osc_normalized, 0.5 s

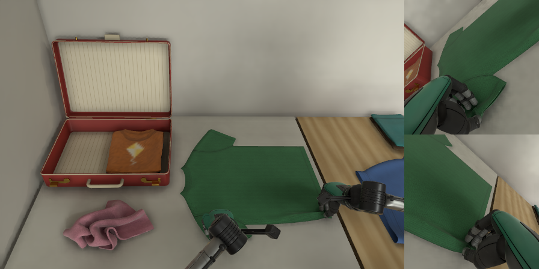R 569 -97 16, 1 0 -100, 99 -10 1, 9, tips 15 34 125, 21 58 126, 4 58 125, -12 58 122, -28 60 109. L 514 223 16, 0 0 -100, -99 10 0, 18, tips 15 -30 124, 21 -63 125, 4 -63 125, -12 -60 122, -28 -62 109. Base. Camera 77 372 769, 75 -14 -65, -15 -99 4

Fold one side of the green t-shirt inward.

[0.025, -0.006, -0.004, 0.000, 0.000, 0.000, 1.00, 0.001, 0.045, 0.001, 0.001, -0.054, -0.005, 0.000, -0.043, 0.002, 0.000, -0.054, 0.001, -0.002, -0.051, 0.001, 0.028, -0.001, 0.000, 0.000, 0.000, 0.000, 0.95, -0.001, -0.044, 0.001, 0.000, 0.037, 0.001, 0.000, 0.036, 0.000, 0.000, 0.051, 0.001, -0.002, 0.052, 0.000, 0.000, 0.000, 0.000]
